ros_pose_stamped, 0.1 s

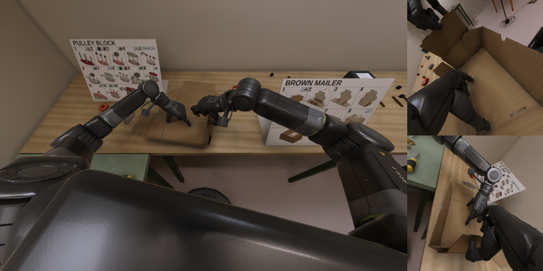R 387 93 141, 3 11 -99, 27 96 11, 29, tips 16 17 107, 16 77 107, 6 44 75, -10 40 66, -22 39 60. L 431 238 13, 1 -1 -100, -4 100 -1, 73, tips 15 14 122, 15 -103 124, 6 -44 74, -10 -40 66, -21 -39 59. Base. Head 14 59. Camera 55 16 596, 49 12 -86, 24 -97 0
right_pose: {position: {x: 0.3875, y: 0.0932, z: 0.1406}, orientation: {x: 0.137, y: 0.989, z: 0.055, w: 0.007}}
right_gripper: {position: 0.0286}
right_thumb: {thumb_x: 0.0162, thumb_y: 0.0170, thumb_z: 0.1065}
right_index: {index_x: 0.0161, index_y: 0.0775, index_z: 0.1071}
right_middle: {middle_x: 0.0060, middle_y: 0.0438, middle_z: 0.0746}
right_ring: {ring_x: -0.0098, ring_y: 0.0399, ring_z: 0.0664}
right_little: {little_x: -0.0217, little_y: 0.0390, little_z: 0.0600}
left_pose: {position: {x: 0.4306, y: 0.2378, z: 0.0128}, orientation: {x: -0.021, y: 1.000, z: -0.006, w: 0.006}}
left_gripper: {position: 0.0728}
left_thumb: {thumb_x: 0.0152, thumb_y: 0.0143, thumb_z: 0.1215}
left_index: {index_x: 0.0153, index_y: -0.1032, index_z: 0.1244}
left_middle: {middle_x: 0.0060, middle_y: -0.0439, middle_z: 0.0741}
left_ring: {ring_x: -0.0095, ring_y: -0.0402, ring_z: 0.0659}
left_little: {little_x: -0.0212, little_y: -0.0392, little_z: 0.0595}
base: {forward: 0.0000, left: 0.0000, turn_left: 0.000}
head: {pan: 0.238, tilt: 1.038}

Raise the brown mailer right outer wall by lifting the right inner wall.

right_pose: {position: {x: 0.3877, y: 0.1078, z: 0.1383}, orientation: {x: 0.139, y: 0.989, z: 0.053, w: 0.009}}
right_gripper: {position: 0.0287}
right_thumb: {thumb_x: 0.0163, thumb_y: 0.0167, thumb_z: 0.1060}
right_index: {index_x: 0.0161, index_y: 0.0776, index_z: 0.1071}
right_middle: {middle_x: 0.0060, middle_y: 0.0438, middle_z: 0.0748}
right_ring: {ring_x: -0.0099, ring_y: 0.0400, ring_z: 0.0667}
right_little: {little_x: -0.0215, little_y: 0.0390, little_z: 0.0600}
left_pose: {position: {x: 0.4269, y: 0.2386, z: -0.0046}, orientation: {x: -0.017, y: 1.000, z: 0.000, w: 0.000}}
left_gripper: {position: 0.0577}
left_thumb: {thumb_x: 0.0130, thumb_y: 0.0081, thumb_z: 0.1223}
left_index: {index_x: 0.0182, index_y: -0.0913, index_z: 0.1271}
left_middle: {middle_x: 0.0060, middle_y: -0.0439, middle_z: 0.0742}
left_ring: {ring_x: -0.0096, ring_y: -0.0402, ring_z: 0.0660}
left_little: {little_x: -0.0210, little_y: -0.0392, little_z: 0.0596}
base: {forward: 0.0001, left: 0.0001, turn_left: 0.000}
head: {pan: 0.238, tilt: 1.036}
